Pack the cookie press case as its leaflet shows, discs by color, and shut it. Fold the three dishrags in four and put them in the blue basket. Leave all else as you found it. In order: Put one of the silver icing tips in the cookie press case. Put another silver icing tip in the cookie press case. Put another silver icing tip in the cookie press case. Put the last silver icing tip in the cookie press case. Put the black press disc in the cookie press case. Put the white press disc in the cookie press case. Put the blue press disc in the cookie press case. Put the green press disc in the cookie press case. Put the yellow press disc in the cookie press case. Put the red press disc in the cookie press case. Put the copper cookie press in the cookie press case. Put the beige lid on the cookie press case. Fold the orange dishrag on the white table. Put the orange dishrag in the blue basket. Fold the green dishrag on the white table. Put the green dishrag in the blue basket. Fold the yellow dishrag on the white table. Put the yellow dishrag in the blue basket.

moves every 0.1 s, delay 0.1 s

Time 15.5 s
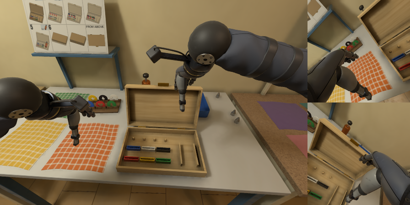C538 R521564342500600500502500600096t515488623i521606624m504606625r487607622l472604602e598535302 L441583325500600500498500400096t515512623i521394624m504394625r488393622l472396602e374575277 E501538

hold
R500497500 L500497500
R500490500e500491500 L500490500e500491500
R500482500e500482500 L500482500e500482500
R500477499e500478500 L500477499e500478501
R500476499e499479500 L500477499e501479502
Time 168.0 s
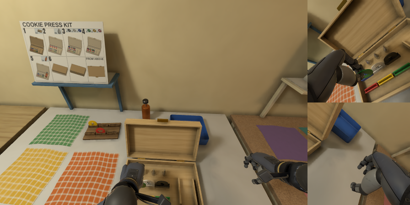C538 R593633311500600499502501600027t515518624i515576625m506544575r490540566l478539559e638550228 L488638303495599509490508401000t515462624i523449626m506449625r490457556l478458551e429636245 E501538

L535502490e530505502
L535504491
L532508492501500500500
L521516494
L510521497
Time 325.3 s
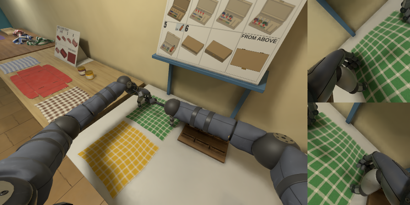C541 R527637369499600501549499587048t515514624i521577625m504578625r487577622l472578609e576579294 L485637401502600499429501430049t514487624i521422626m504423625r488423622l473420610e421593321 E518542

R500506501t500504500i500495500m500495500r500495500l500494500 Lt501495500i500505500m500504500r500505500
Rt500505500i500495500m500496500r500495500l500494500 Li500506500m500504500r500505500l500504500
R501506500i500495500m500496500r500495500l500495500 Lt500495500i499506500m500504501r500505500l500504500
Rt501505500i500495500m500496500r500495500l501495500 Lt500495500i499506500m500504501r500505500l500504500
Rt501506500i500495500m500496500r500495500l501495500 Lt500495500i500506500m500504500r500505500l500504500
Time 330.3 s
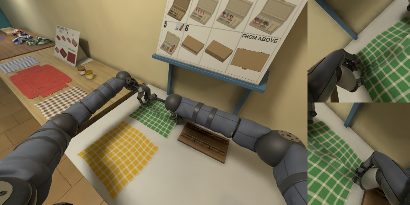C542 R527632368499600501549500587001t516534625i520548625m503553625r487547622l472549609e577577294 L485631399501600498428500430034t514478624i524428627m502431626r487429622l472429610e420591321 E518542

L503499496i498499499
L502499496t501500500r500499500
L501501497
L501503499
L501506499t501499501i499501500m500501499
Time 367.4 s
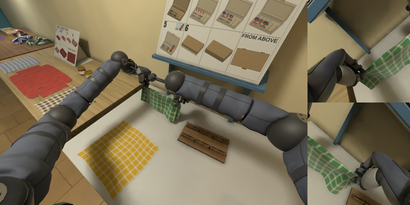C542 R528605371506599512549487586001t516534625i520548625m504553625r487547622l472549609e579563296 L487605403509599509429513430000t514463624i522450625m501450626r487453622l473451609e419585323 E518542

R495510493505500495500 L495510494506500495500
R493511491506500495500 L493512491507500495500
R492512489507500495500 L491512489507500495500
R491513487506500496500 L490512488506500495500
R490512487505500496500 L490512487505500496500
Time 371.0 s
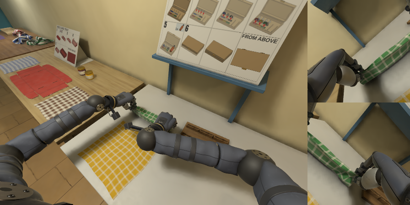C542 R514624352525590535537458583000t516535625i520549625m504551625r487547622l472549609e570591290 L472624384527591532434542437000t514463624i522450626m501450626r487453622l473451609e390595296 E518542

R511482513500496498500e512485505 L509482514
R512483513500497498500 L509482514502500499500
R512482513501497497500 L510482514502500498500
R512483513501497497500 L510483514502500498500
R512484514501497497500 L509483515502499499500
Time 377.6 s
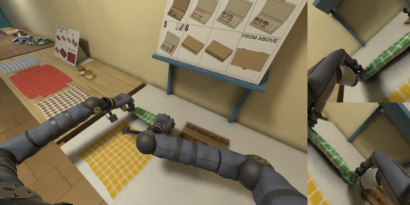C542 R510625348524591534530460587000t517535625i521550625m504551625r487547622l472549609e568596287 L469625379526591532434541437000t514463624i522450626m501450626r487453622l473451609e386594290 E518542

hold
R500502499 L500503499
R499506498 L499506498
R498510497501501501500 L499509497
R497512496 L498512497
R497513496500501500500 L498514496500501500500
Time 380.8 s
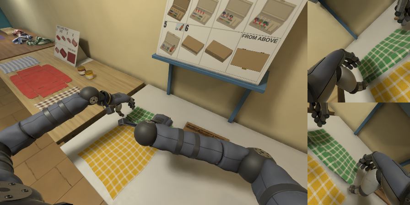C542 R504623341510598516537481591056t515511625i521582625m504582625r487583621l472585609e568592290 L464623372512598514430518432048t515485624i521422625m504422625r488421622l472419609e384587294 E518542

R499499502499498500500 L497497499499499500500
R499498504498495500500e505490504 L494493498498498501500
R499497506498492501500e510484506 L490488496498497502500
R498496508497490501500e510486505 L487485495497496502500
R497495510496487501500e509489503 L483482493496494502500
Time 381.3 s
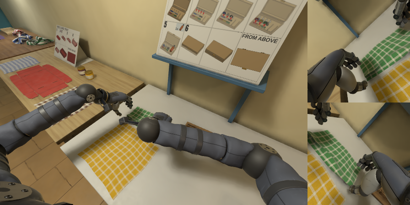C542 R503621343507599513527485595056t515511625i521582625m504582625r487583621l472585609e571587292 L460618370510599511432514428048t515485624i521422625m504422625r488421622l472419609e381583293 E518542

R497495512496485501500 L481480492496493503500
R497495513495485502500 L480481489496493503500
R496495513495485502500 L479483486496492503500
R496495512496484501500 L479486483496491502500
R496496512496484501500 L479488481497491502500
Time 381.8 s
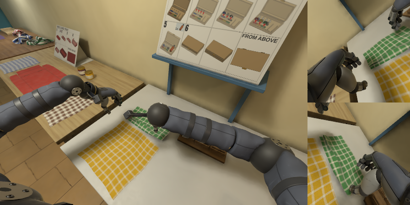C542 R501619350503600506498494600056t515511625i521582625m504582625r487583621l472585609e575582292 L448609363504600504444506418048t515485624i521422625m504422625r488421622l472419609e374568287 E518542

R496498512495485502500 L479489480498491502500
R496499512496485502500 L481490479498491501500
R496500512498484501500 L483492481498492501500
R496500512499484500500 L485493484498493501500
R494502512500484500500e499494502 L488494489498495500500
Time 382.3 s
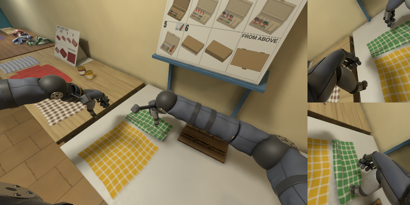C542 R498619357501600500468501595056t515511625i521582625m504582625r487583621l472585609e576580293 L438604353501600502458502409048t515485624i521422625m504422625r488421622l472419609e370535277 E518542

R493503511501484501500 L492497492499496500500
R494504511501484501500 L496499496
R495506511500484500500
R495507510500484500500
R495507509500484500500 L500500500
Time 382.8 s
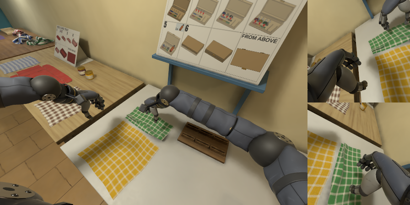C542 R495621363500600500441500580056t515511625i521582625m504582625r487583621l472585609e573579294 L436603351501600501461501408048t515485624i521422625m504422625r488421622l472419609e371530274 E518542

R495510508500484501500e493496503
R495513508500484501500e492493504
R496519508501487501500e490495504
R496525508501491501500e489502501
R498522506501494501500
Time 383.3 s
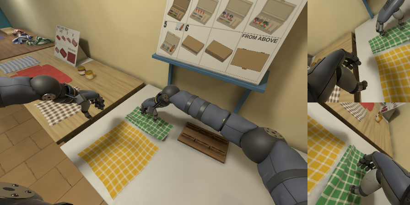C542 R492631367499600500422499562056t515511625i521582625m504582625r487583621l472585609e567577296 L436603350501600501461501408048t515485624i521422625m504422625r488421622l472419609e371530274 E518542

R499517502501496501500
R500509500500498501500
hold
hold
hold
R500502500
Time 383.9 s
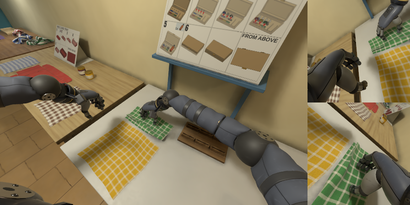C542 R492635368498600500419498559056t515511625i521582625m504582625r487583621l472585609e565580295 L436603350501600501461501408048t515485624i521422625m504422625r488421622l472419609e371530274 E518542

R500505500500500499500
R500507500
R500506500499500499500
R500506500
R501506500500500500500t500501500
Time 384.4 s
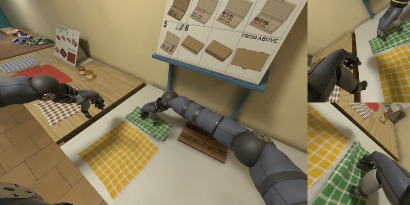C542 R492637368499600500419500559057t515511625i521582625m504582625r487583621l472585609e564580296 L436603351501600501461501408048t515485624i521422625m504422625r488421622l472419609e371530274 E518542

Rm500501501
R501505500
Rt500502500
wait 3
Ri500500501
Rt500503500m500502501
hold
hold
Rt500506500i500496499m500495500r500495500l500495500
hold
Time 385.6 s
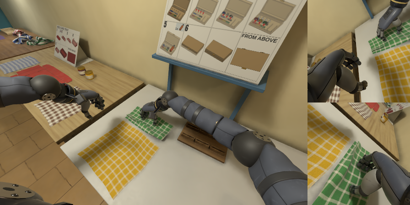C542 R492637368499600500419499559056t515511624i521582626m504582625r487583621l472585609e564580296 L436602351501600501461501408048t515485624i521422625m504422625r488421622l472419609e371530275 E518542

Ri500495500m500495500r500495500l500496500
Ri500495500m500495500r500495500l500496500
Rt500505500i500495500m500495500r500495500l500496500
Ri500495500m500495500r500495500l500496500
Rt500505500i500495500m500495500r500495500l500496500
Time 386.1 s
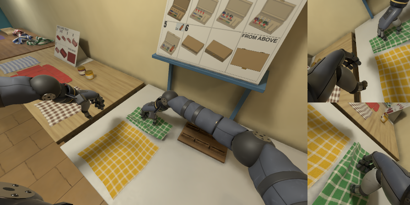C542 R492637368499600500419499559046t515514624i521575625m504574625r487574621l472577609e564580296 L436603351501600501461501408048t515485624i521422625m504422625r488421622l472419609e371530274 E518542

Rt500505500i500495500m500495500r500495500l500495500
Rt500506500i500495500m500495500r500496500l500495500
Ri500495500m500495500r500496500l500495500
Rt501506500i500495500m500495500r500496500l500495500
Rt501506500i500495500m500495500r500496500l500495500
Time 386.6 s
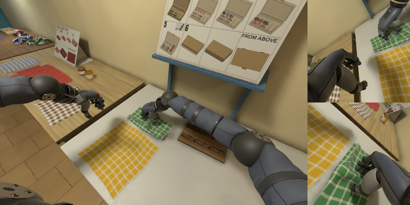C542 R492637368499600500419500559036t514517625i521568625m504567625r487567621l472570609e564580296 L436602351501600501461501408048t515485624i521422625m504422625r488421622l472419609e371530275 E518542

Rt501507500i500495500m500495500r500496500l500495500
Rt500507500i500494500m500495500r500496500l500494500
Rt500507500i500494500m500495500r500496500l500494500
R501505500t500508500i500494500m500495500r500495500l500494500
Rt500508500i500494500m500495500r500495500l500494500
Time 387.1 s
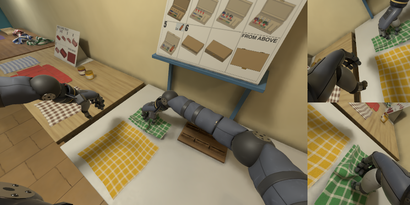C542 R492637368499600500419500559024t515522625i521561626m504560625r487561621l472562609e564580296 L436602351501600501461501408048t515485624i521422625m504422625r488421622l472419609e371530275 E518542

Rt501509500i500493500m500495500r500495500l500494500
Rt501504499i500493499m500495500r500495500l501494500
Ri500492499m500495500r500495500l501494500
R500505500i500493499m500495500r500495500l501495500
Ri500494499m500495500r500495500
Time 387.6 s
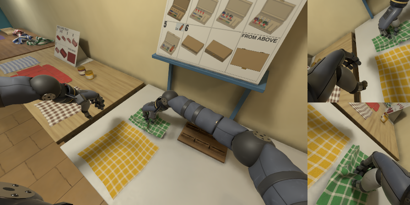C542 R492637368499600500419500559011t515526625i521552626m504552626r487553622l472551610e564580296 L436603351501600501461501408048t515485624i521422625m504422625r488421622l472419609e371530274 E518542

Rt501510498m500499499r500495500
Rt502521495i499492497m500497498
Rt503531490i498488494m500494496
Rt503530489i498487494m501493496
R501505500i497486493m501492496
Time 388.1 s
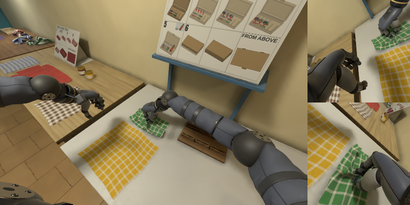C542 R492637368499600500419500559000t516533624i522547625m504549625r487547622l473549610e564580296 L436602351501600501461501408048t515485624i521422625m504422625r488421622l472419609e371530274 E518542

Rt502527489
Ri496484493m500492497
Rt503527489
Rm501491496
Rt503528488
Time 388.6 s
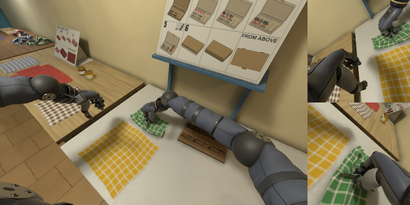C542 R492637368499600500419499559000t515535624i522548625m503547625r487547622l473549610e564580296 L436603351501600501461501408048t515485624i521422625m504422625r488421622l472419609e371530274 E518542

hold
Rt503529488
hold
R500500500
R501499500
R501497500
R501491500
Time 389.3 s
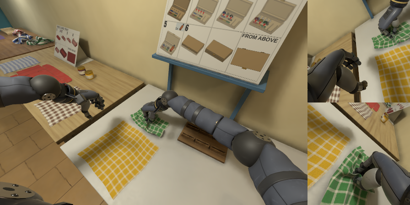C542 R492636368499600500419500559000t515535624i522549625m502547625r487547622l473549610e564580295 L436603350501600501461501408048t515485624i521422625m504422625r488421622l472419609e371530274 E518542

R501486499
R501483500
R500482500e505483504
R499482500e504480505
R500483500
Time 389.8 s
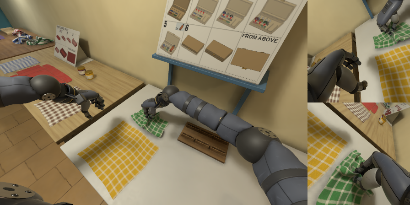C542 R492628368499600500419499559000t515535624i523549625m502547625r487547622l473549610e567573297 L436603350501600501461501408048t515485624i521422625m504422625r488421622l472419609e371530274 E518542

R500485499
R500489500
R501494500
hold
R500500500
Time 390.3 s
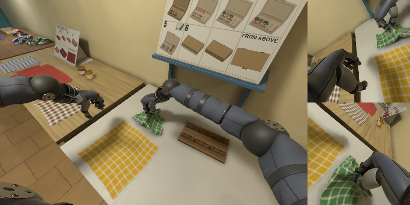C542 R492622368499600500419499559000t515535624i523549625m502547625r487547622l473549610e568571297 L436603350501600501461501408048t515485624i521422625m504422625r488421622l472419609e371530274 E518542

hold
hold
hold
R500495500
R500488500
R501482500
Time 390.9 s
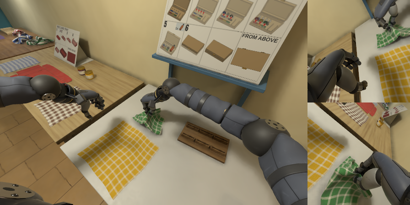C542 R492620368499600500419500559000t515535624i523549625m502547625r487547622l473549610e568570298 L436603350501600501461501408048t515485624i521422625m504422625r488421622l472419609e371530274 E518542

R501478500
R501476499
R501476497e505481502
R502476496e509476500
R503477494e510480499
